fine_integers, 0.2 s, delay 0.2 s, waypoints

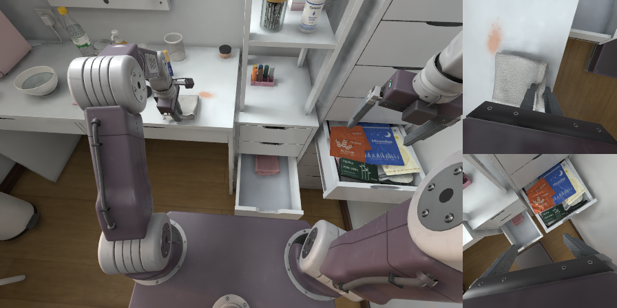R 323 -310 1004, 17 -6 -98, -34 -94 0, 110. L 537 249 773, 20 0 -98, -98 0 -20, 21. Camera 9 5 1375, 52 4 -85, 7 -100 0
32326,-31044,100444,30553,-5385,2717,11000,53750,24930,77293,-21138,21157,-2137,2113

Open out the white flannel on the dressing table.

32301,-31047,100437,30559,-5390,2715,11000,54753,24990,77293,-21139,21149,-2173,433
